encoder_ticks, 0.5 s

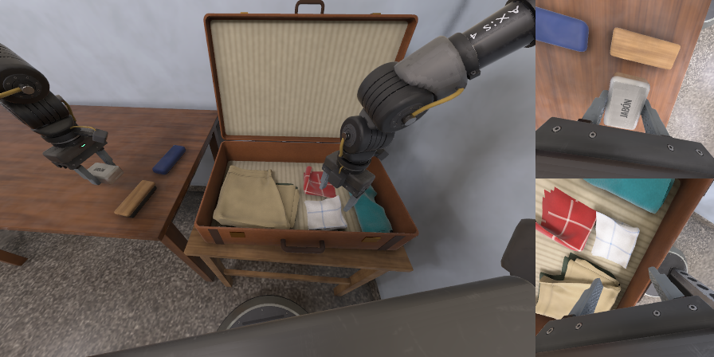R joints 138 25 -146 136 -40 12 69, 394 -246 194, 0 1 -100, -90 -43 0, 81. L joints 121 42 -129 85 -75 24 17, 564 423 215, 0 0 -100, -94 35 0, 55. Torso joints 575. Base. Head -9 49. Camera 128 -11 608, 65 -10 -75, -15 -99 0
3620,2332,389,3590,1592,2185,2831,81,3422,2526,584,3012,1193,2317,2247,55,575,0,0,2048,1950,2603

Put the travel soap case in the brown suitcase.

3619,2333,388,3591,1592,2184,2831,81,3397,2398,624,3026,1227,2336,2209,44,576,0,0,2048,1950,2603
